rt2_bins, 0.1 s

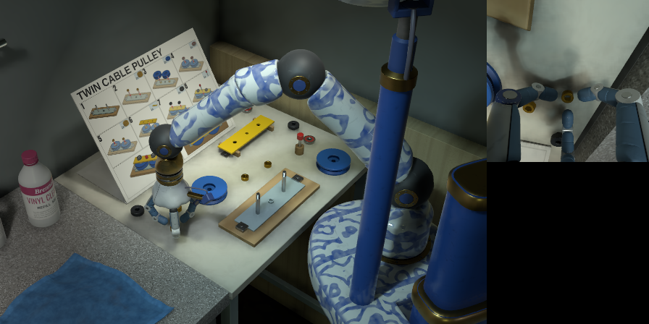R 294 453 13, 0 0 -100, -33 95 0, 34, tips 0 -25 133, 21 12 132, -22 12 132. Base. Camera -831 706 1130, 73 -28 -63, -35 -94 0

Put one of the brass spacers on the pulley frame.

0 128 128 126 128 128 128 193 128 128 128 128 128 128 128 128 128 128 128 128
